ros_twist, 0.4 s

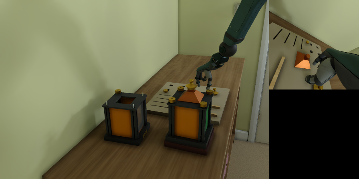R 186 -530 869, 1 0 -100, 20 -98 0, 26, tips 15 19 124, 15 76 126, 6 43 74. Base. Camera 910 433 1353, -32 -87 -38, -93 37 -6

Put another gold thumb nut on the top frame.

twist: {linear: {x: -0.050, y: -0.005, z: -0.057}, angular: {x: -0.01, y: 0.01, z: -0.08}}
gripper: {position: 0.026}
thumb: {thumb_x: 0.000, thumb_y: 0.000, thumb_z: 0.000}
index: {index_x: 0.000, index_y: 0.000, index_z: 0.000}
middle: {middle_x: 0.000, middle_y: 0.000, middle_z: 0.000}
cmd_vel: {linear: {x: 0.000, y: 0.000}, angular: {z: 0.000}}
